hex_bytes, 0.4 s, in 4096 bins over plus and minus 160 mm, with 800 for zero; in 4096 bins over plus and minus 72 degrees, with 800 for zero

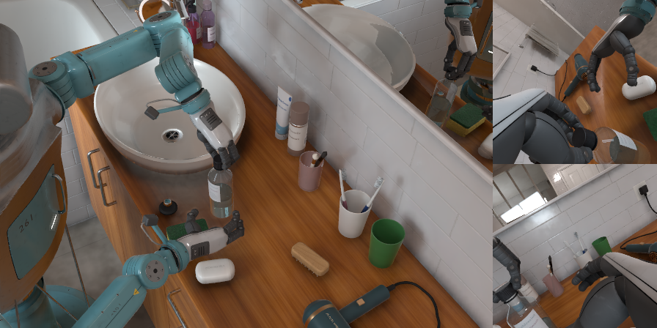R -51 1041 875, 10 31 95, 99 0 -11, 72, tips 15 3 124, 21 90 125, 4 90 125. L -39 987 990, 15 98 14, -70 0 71, 17, tips 16 -27 124, 21 -63 125, 4 -55 125. Camera 1190, 1 71 70, 100 -2 0

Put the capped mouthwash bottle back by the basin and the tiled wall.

8008008008008008003F58008008008008008008008008007FC7FF7EF800800800FDD8087A47E27F78517E580781C7FA
